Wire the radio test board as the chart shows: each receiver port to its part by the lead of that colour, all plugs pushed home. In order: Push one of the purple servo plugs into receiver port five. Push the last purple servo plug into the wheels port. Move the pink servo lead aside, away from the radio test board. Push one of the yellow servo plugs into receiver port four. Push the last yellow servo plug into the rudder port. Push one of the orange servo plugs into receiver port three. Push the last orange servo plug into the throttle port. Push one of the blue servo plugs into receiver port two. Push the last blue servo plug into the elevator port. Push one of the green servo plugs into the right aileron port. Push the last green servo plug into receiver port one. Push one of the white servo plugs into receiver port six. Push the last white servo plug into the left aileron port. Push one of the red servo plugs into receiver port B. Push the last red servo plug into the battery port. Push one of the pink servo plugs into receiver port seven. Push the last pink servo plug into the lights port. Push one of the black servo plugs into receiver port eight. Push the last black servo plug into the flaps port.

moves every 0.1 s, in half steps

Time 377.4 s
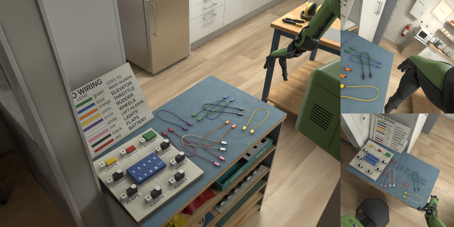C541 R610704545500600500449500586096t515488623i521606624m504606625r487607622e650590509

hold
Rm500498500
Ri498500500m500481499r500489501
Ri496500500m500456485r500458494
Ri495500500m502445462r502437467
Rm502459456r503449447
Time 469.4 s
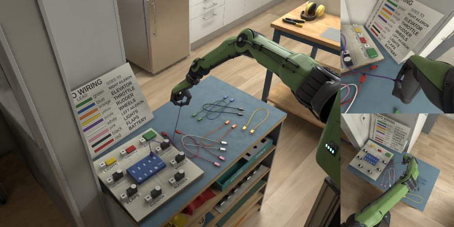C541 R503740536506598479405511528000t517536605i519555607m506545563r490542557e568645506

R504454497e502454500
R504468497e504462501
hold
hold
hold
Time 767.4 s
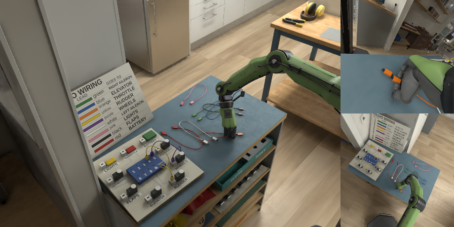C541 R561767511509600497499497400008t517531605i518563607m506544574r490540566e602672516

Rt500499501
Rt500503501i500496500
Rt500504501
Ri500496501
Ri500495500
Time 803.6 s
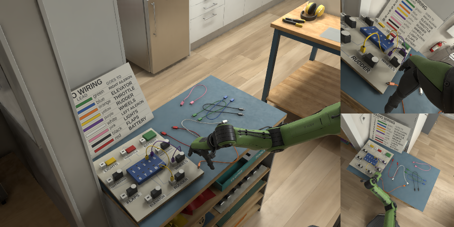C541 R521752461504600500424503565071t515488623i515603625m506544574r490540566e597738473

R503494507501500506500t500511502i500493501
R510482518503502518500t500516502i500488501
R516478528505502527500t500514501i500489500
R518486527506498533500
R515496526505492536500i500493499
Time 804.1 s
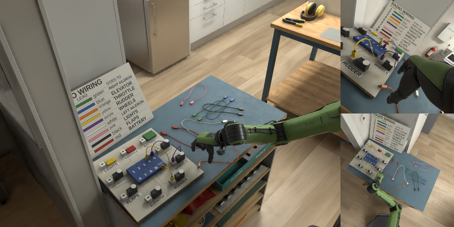C541 R523749466484599504425485565047t515505625i515589625m506544574r490540566e604739482

R514500522505488536500t500502498i500489500
R514500518506482533500t500509499i500488500
R514500518506478529500t500512500i500488500
R513502516509474525500t500512500i500488500
R513502514510470518500t500510500i500488500
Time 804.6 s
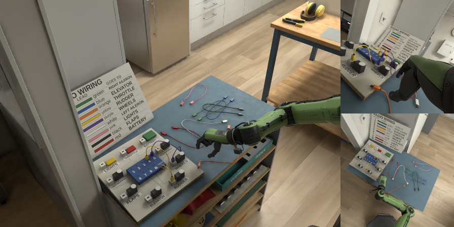C541 R525749471459591504422463551028t515515624i515573626m506544574r490540566e619732504

R512502512513466514500t500509500i500489500
R510502510516466507500t500509500i500494500
R508504509519466502500t500510500i500496500
R503504507518466499500t500501500i500496499
R499506504519466494500t500504499i501492498m500500498r500500498
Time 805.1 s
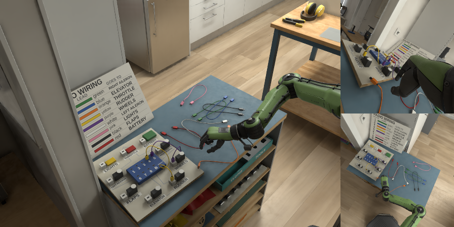C541 R527749474453588504413453516010t515527624i516561625m506544574r490540566e621706521

R496510501519468492500t500501500i500499500m501500500r500500501
R492512500517468491500t500505499i500498499m500500499r500501500
R485514499512466488500t500501501i499504501m500500501r500500501
R481516496505466485500t500501500i500499500
R478518494499468484500t500505499i500496499m500500498r500500498
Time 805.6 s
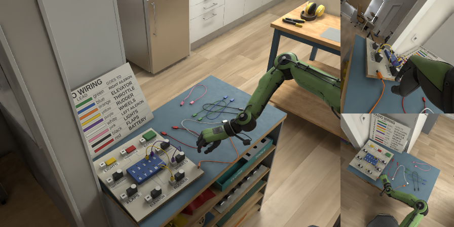C541 R524753473461592500409462485006t515530624i516559625m506544574r490540566e612682522

R481516496490472482500t500501500i500502500m500500501r500500501
R484514501484474481500m500500501r500500501
R491510506478478480500
R496508511473484479500
R502502512470488479500
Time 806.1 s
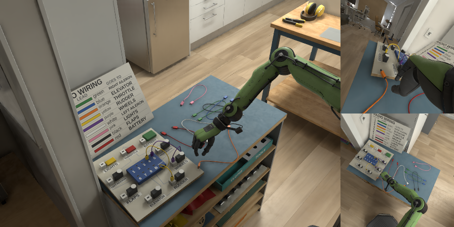C541 R522756474480595477407474473007t515531624i516562625m506544575r490540566e607674519

R507498513468492482500
R509496515466498484500
R511494516465502486500
R511494516463504489500
R511496514463506489500
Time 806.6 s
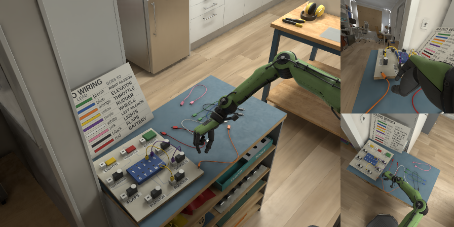C541 R525754476491587451405478479007t515531624i516562625m506544575r490540566e611680521

R511496512464510491500
R508500509464512495500
R505500507463514497500
R503504504463514497500
R500506502465514497500
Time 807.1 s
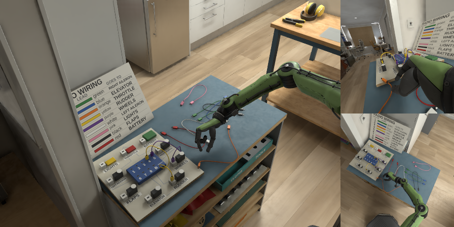C541 R526753478488567427402478496007t515531624i516562625m506544575r490540566e619694524

R498510498465514499500
R495512495465516499500
R494514489464516501500
R492514481470514504500
R490518471483514505500
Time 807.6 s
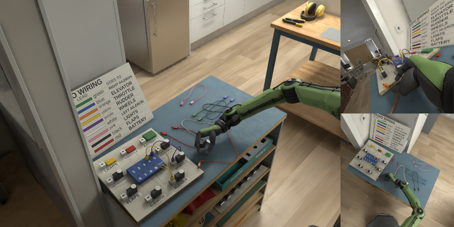C541 R524756474477541412403480516007t515531624i516562625m506544575r490540566e624712520

R490514471493512505500
hold
hold
R500500500
hold
R498498492500502500500
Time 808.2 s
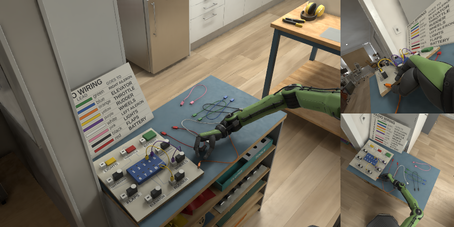C541 R523757471472539412405478520007t515531624i516562625m506544575r490540566e626718518

R494496479502504502500
R492498469503506504500
R492502469503508504500
R493508475501508504500
R495514483501508504500
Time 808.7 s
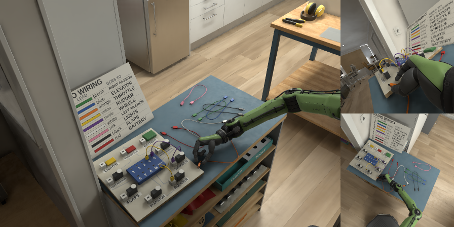C541 R521758465466539415407475526007t515531624i516562625m506544575r490540566e627722516

R498516488501506504500
R498514492500504502500
R499510496
R500504498500502500500
hold
hold
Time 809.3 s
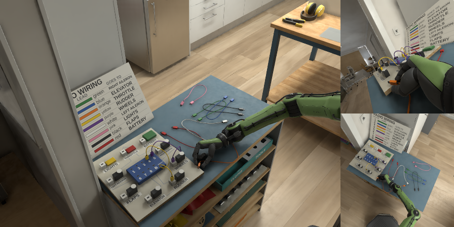C541 R521761464463539416408474529007t515531624i516562625m506544575r490540566e628727513

R500500500
Rt500505500i500497500
hold
Rt500505500i500496500
Rt500505500i500496500
Rt500504500i501496500
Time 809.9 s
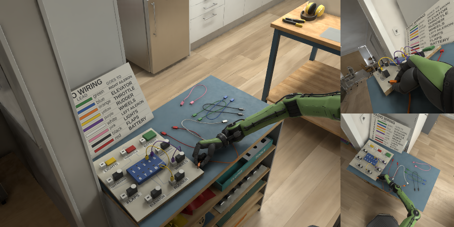C541 R520760464463539416408474529000t515537625i516559626m506544575r490540566e628727513

Rt500505500i501495500
Rt500502499i500496499
Rt501507497i501493497m500500497r500500497
R500498500t501506497
R500492500500498500500t501507497i501492497m500500497r500500497
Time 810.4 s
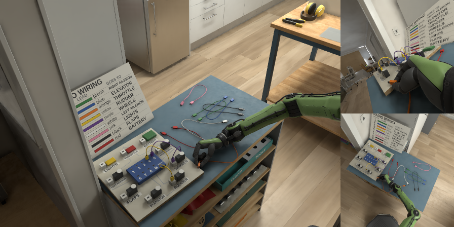C541 R520760464463539416408474529000t515538624i516557625m506544572r490540564e628727513

R500484500t500504499i500496499m500500497r500500497
R500478500500496498500m500500497r500500497
R500472500502494498500m500500497
R500470498501494496500m500500497r500501498
R498474500500496498500
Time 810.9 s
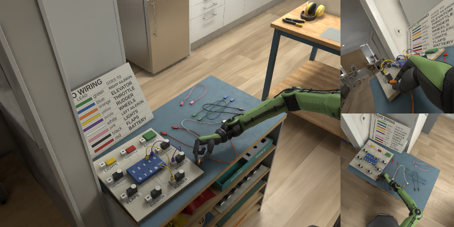C541 R520754464467540414406476525000t515538624i516557625m506544568r490541560e626721516

R500486500
R500494500500498500500
hold
hold
R500500500
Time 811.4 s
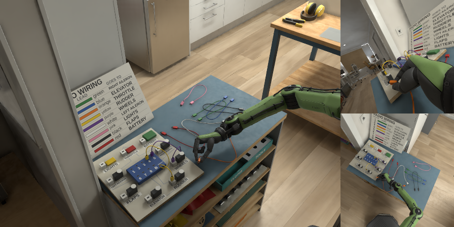C541 R520753464468540414406476524000t515538624i516557625m506544567r490541560e625719517

R502490502502496502500t501507498i501493498
R505474507509486504500t501508497m500500498r500501498
R509456513514476508500t501509497i501492497m500500497
R511448514514472509500r500501498
R511446516512468510500m500500498r500501498
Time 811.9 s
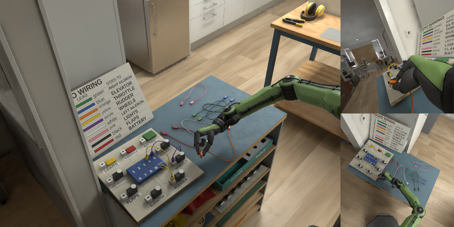C541 R522744466480546414405470505000t515538624i516557625m506544564r490543557e622709521

R514444520510468508500t502508498
R518446527509466506500t502509497i502491497
R523448536507466507500i501492498
R529454545507466503500i501492497m500500499
R535458552504468499500t501511496i501489496
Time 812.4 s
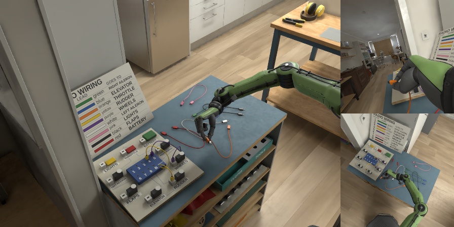C541 R528733474501552415409465478000t515539624i516557626m506545563r490543556e616693523

R540464561504470497500t501513496i502487495
R544470569501474496500t502515495i503486495
R547470574503476495500t503516494i503484494
R551470576503478493500t503518493i503482493
R552468578504480491500
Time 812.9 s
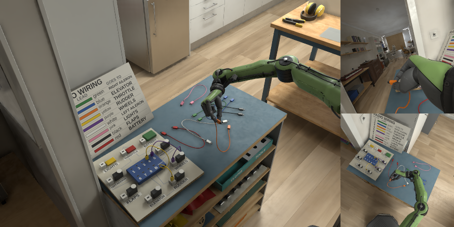C541 R540725492521554419415469457000t516539624i517557625m506545563r490543556e614686523

R554470577508482488500
R551470574512484488500
R545474565512488488500
R533482545508492490500
R516492519
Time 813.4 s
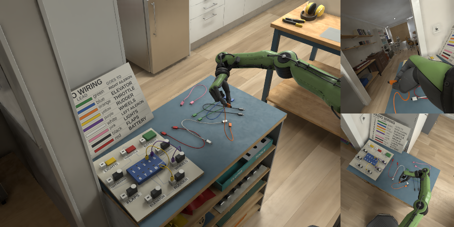C541 R552718509535558426418481446000t515539624i516557625m506545563r490543556e611680521

R505498505
Rt502512496i502488496m500501500
Rt501507498i501492498
Ri501492497
hold
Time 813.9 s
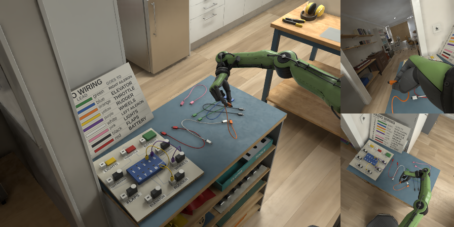C541 R553717510536558427418482445000t515538624i516557626m506545563r490543556e611680521

B501500502
B506500510
B515500524
R495502495 B526501539
B535502553
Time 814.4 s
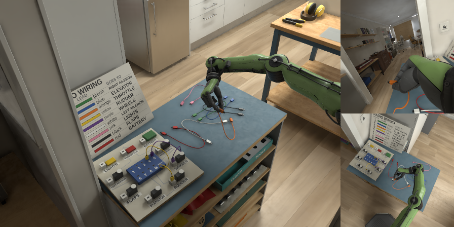C541 R539718497541557429423481439000t515538624i516557625m506545563r490543556e600680515

R492502491 B541502564
R497498493 B546503570
B549503575
B551504577
R499500496 B549504575
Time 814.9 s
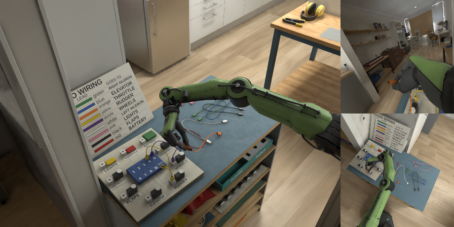C541 R502718442559557443441482421000t515538624i516557625m506545563r490543556e558679478

B546503569
B540502559
R505498505 B533502549
B524501537
B515501522
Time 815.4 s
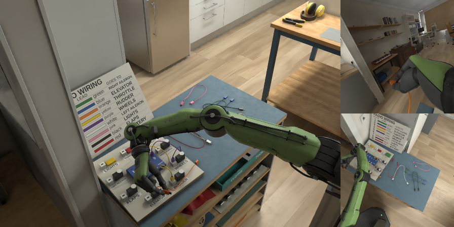C541 R485718399568558455457482412000t515538624i516557625m506545563r490543556e531679441

R501498506
R502498510
hold
hold
R499500496
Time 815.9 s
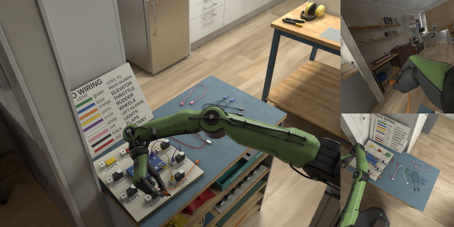C541 R485718399568558455457482412000t515538624i516557625m506545563r490543556e529680438

hold
Rt502509497i501493498
hold
hold
hold
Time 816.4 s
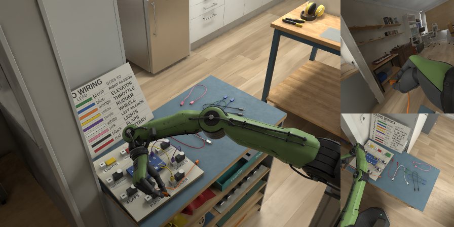C541 R485718399568557455457482412000t516539624i516557626m506545563r490543556e529680438

R508518509507500495500
R516540519515498491500
R522560528522498488500
R525568532524500485500
R527570533526502485500t502510497i502490497
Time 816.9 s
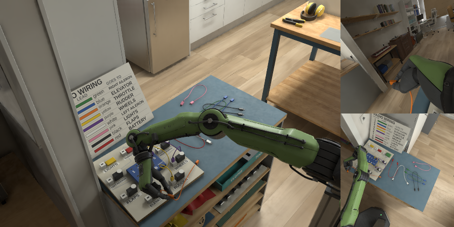C541 R490730405574556464456500410000t516539624i516557626m506545563r490543556e529681438

R527566532524502487500t501508497i501491497
R522556528520502490500t501509497i501490496
R517544523517502493500t501511496i502488495
R511524512t501510497i501490497
R503508504504500499500t501508498i501493498
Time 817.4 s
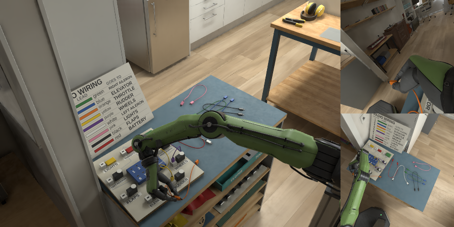C541 R494741411578555470455515412000t516539624i516557625m506545563r490543556e530682439

hold
Ri501492497
Rt501508497
hold
hold
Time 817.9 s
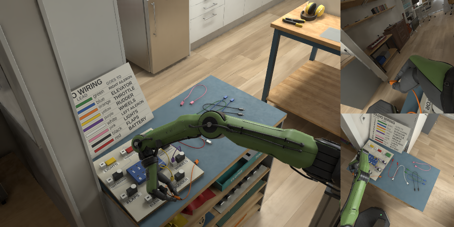C541 R494741411578556470455515412000t516539624i516557625m506545563r490543556e530682439

hold
hold
R502496500
R502486500e500486500
R500474500e500472500
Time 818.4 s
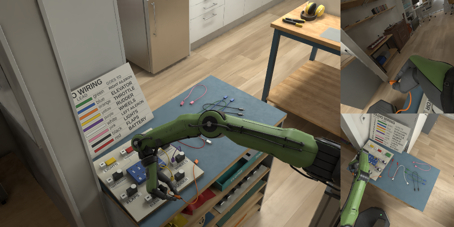C541 R494740411578555470456515412000t516539624i516557625m506545563r490543556e530682439

R502462500e500462500
R502452500e500456500
R502442500e500450498
R502442498e498450498
R502446498e500452498
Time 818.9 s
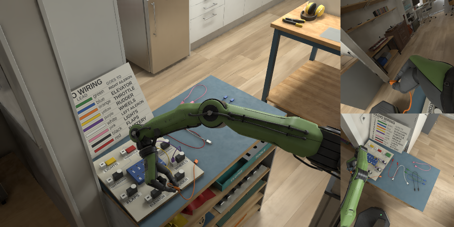C541 R494728411578555471456515412000t516539624i516557625m506545563r490543556e530670439

R502450500e500452500
R502452500e500454500
R504452499e500454500
R504452499e500454500
R502452500e500454500
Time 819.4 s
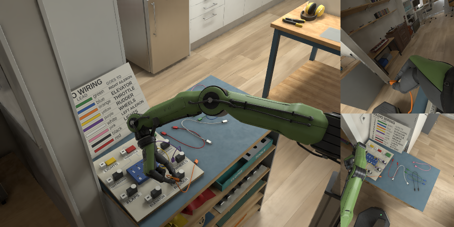C541 R494715411578555471456515412000t516539624i516557625m506545563r490543556e530657439

R502452500e500454500
R502450500e500452500
R502450500e500452500
R502450500e500452500
R502452500e500452500
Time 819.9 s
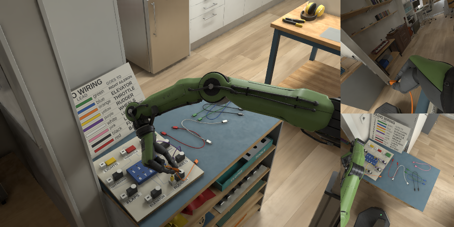C541 R494702411578555471456515412000t516539624i516557625m506545563r490543556e530645439

R504454499e500454500
R504458499e500454502
R502468500e500462502
R502482500e500478500
hold
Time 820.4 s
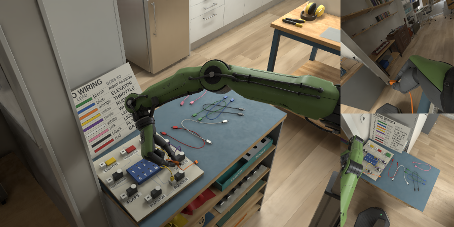C541 R495694411578556470455515412000t516539624i516557625m506545563r490543556e530635439

hold
hold
hold
hold
R478508510507506513500
R455518521511514524500
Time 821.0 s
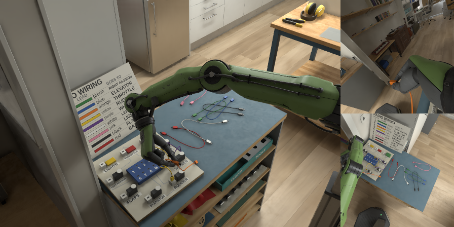C541 R493695412576558470454515413000t516539624i516557625m506545563r490543556e530635439

R443524529514516532500
R443522533516516531500
R442520536518516531500
R442518538518514531500t501510497i502490497
R443518542519514533500t501509497i502491497
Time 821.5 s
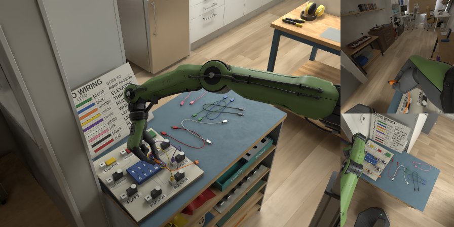C541 R477701420553580471438513422000t516539624i516557625m506545563r490543556e530635439

R443516544519514533500t501511496i502489496
R444516548518514531500t501509497i501491497
R446516549520512531500t501511496i501489496
R451520552520512531500t501508497i501492497
R453524554522512530500t501510497i501490497
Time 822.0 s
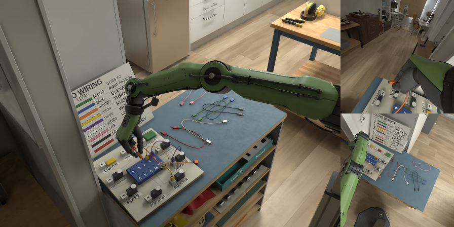C541 R463706433525595482427506432000t516539624i516557625m506545563r490543556e531636440

R456528555522512530500t501512496i502489496
R457528553524510530500t501514495i502487495
R461530550524510530500t502516494i503485494
R462530546524510530500t502517493i503483493
R464528544522510530500t502518493
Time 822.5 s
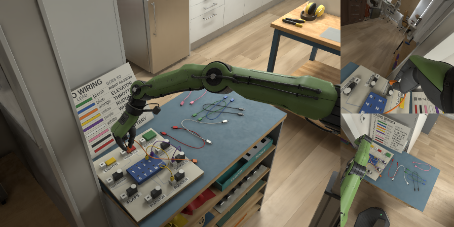C541 R451714447499600501420500440000t515539624i516556625m506545563r490543556e532638443

R465526539524510530500
R467526539524512530500
R468522535524512530500
R472520532522514528500
R473516530522516528500
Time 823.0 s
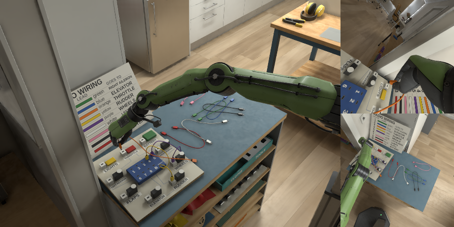C541 R442720458475594522415490447000t515539624i516556625m506545563r490543556e535642446

R477512527521520526500
R478508525519520527500t502515494i503485494
R481506520519524525500t502513495i502487495
R485504517517526523500t501507498i501493498r500500499
R489500514516528521500
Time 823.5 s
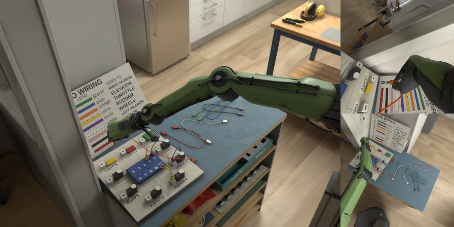C541 R437721465462581544410479462000t516539624i516557625m506545563r490543556e538648448

R492500514514530520500t501508498
R496498511511534516500
R497496507511536512500
R499492504510536510500
R501486504507538507500
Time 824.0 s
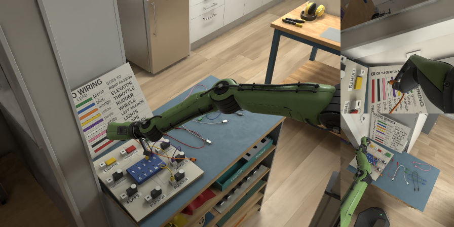C541 R436721468468571563406469487000t516539624i516557626m506545563r490543555e539659445

R505480503505538505500
R508476500502538502500
R514474499502538500500
R518472499501538496500
R520472496499538494500
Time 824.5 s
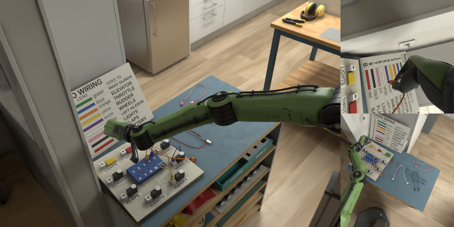C541 R439715469491569572407469519000t516539624i516557626m506545563r490543555e536664437

R524470495497538493500
R526468495494538491500r500500501
R529468494492536489500
R533466492491534487500
R537466491489534486500t501509497i502491497
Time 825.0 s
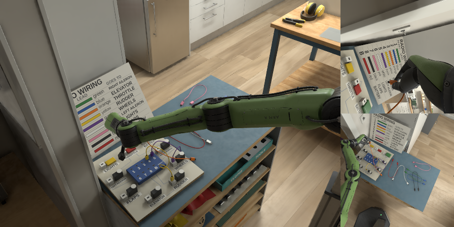C541 R446709467517573567415477547000t516539624i516557626m506545563r490543556e531662428

R539466488487532484500t500508497
R540466488486532482500
R542466486484530483500
R540470486484526483500
R526480489489516488500t501508497
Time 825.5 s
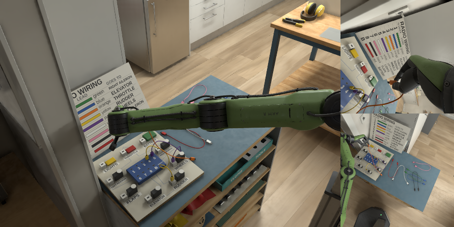C541 R457700463546575547431498572000t515538624i517557626m506545563r490543556e526656423

hold
hold
Rt501508498
hold
hold
